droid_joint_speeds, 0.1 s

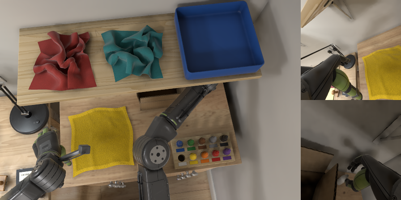R joints 115 17 103 57 -93 -49 -36, 539 -681 92, 16 -7 -99, 70 -70 16, 28, tips 14 25 124, 24 68 125, 6 68 125, -10 40 66, -21 39 60. L joints 114 0 -77 78 -106 100 -105, 482 -94 177, 0 0 -100, -100 0 0, 96, tips 15 12 123, 21 -106 124, 4 -106 125, -13 -107 122, -28 -104 102. Torso joints 241. Base. Camera 230 -273 1044, 27 -17 -95, -50 -87 1

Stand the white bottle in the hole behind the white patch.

[-0.04, 0.01, 0.03, 0.02, 0.05, 0.04, -0.04, 0.71, 0.000, 0.000, 0.000, 0.000, 0.000, 0.000, 0.000, 0.000, 0.000, 0.000, 0.000, 0.000, 0.000, 0.000, 0.000, 0.00, 0.00, 0.00, 0.00, 0.00, 0.00, 0.00, 0.00, 0.000, 0.000, 0.000, 0.000, 0.000, 0.000, 0.000, 0.000, 0.000, 0.000, 0.000, 0.000, 0.000, 0.000, 0.000, 0.000, 0.000, 0.000, 0.00]
